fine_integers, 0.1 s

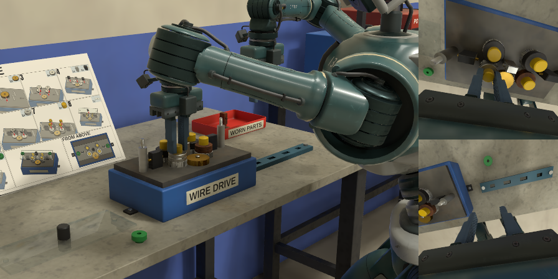R 318 -180 194, 0 0 -100, -43 -90 0, 45. L 443 53 125, 0 1 -100, -44 -90 0, 21. Base. Camera -4 1191 514, 30 -91 -29, -95 -31 0
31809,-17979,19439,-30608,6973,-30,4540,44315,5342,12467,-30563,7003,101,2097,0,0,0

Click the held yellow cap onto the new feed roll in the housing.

31788,-17976,19418,-30607,6972,-27,4540,44309,5345,12467,-30557,6975,83,3197,5,0,-1
